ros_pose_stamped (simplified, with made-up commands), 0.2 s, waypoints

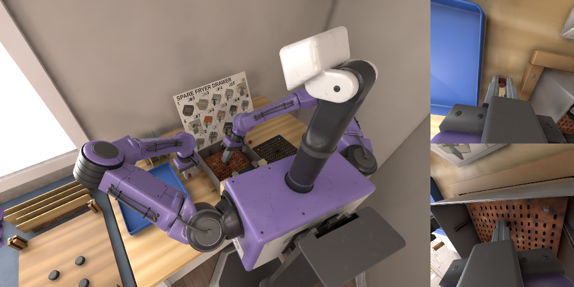R 422 20 37, -7 42 -90, 16 -89 -43, 0. L 414 202 24, 0 0 -100, 18 -98 0, 17. Base. Camera -137 299 796, 64 -26 -72, -39 -92 -1
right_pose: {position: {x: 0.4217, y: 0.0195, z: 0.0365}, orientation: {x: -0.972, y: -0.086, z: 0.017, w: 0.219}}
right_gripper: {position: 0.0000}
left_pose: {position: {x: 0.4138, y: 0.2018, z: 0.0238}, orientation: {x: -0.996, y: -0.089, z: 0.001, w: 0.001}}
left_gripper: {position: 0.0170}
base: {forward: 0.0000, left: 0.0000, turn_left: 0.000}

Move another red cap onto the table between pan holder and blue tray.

right_pose: {position: {x: 0.4219, y: 0.0186, z: 0.0282}, orientation: {x: -0.973, y: -0.085, z: 0.019, w: 0.215}}
left_pose: {position: {x: 0.4150, y: 0.2017, z: 0.0144}, orientation: {x: -0.996, y: -0.089, z: 0.000, w: -0.001}}
left_gripper: {position: 0.0000}
